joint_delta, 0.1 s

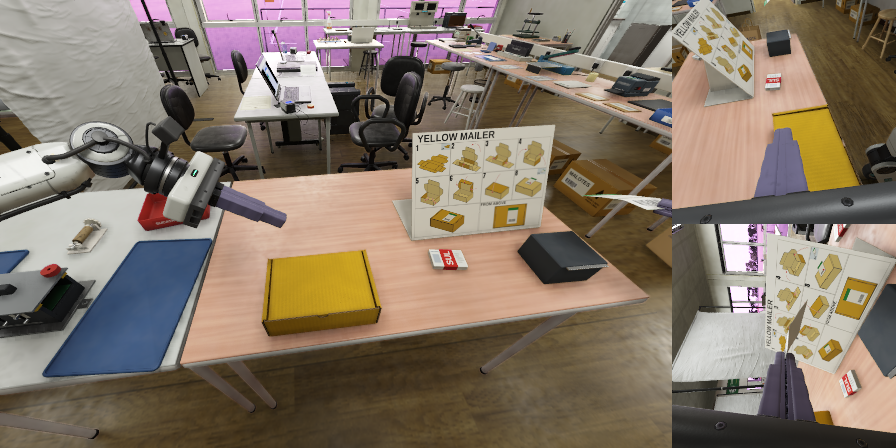R joints 42 88 -61 50 6 77 -7, 486 -594 1058, 78 61 -15, -20 1 -98, 0. L joints 86 60 -87 100 -48 54 -59, 486 110 1029, 8 -81 -58, -100 -10 0, 0. Torso joints 367. Base. Head 0 44. Camera 152 0 1340, 72 0 -70, 0 -100 0

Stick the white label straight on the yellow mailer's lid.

R501501501500499500501501 L501500500500500501501500 B500500500
